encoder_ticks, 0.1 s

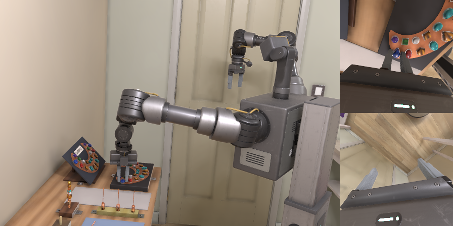R joints -24 147 28 86 -83 50 116, 479 -445 384, 0 0 -100, 0 100 0, 110. L joints 103 39 -121 93 -67 9 -79, 550 343 36, 0 0 -100, -66 -75 0, 21. Torso joints 690. Base. Camera -428 1326 670, 59 -77 -23, -78 -62 7
1774,3716,2364,3032,1106,2619,3373,110,3221,2492,668,3104,1290,2152,1154,21,690,0,0,2048

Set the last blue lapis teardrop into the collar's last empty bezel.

1774,3716,2364,3033,1106,2619,3373,110,3235,2495,672,3111,1278,2160,1156,32,690,0,0,2048
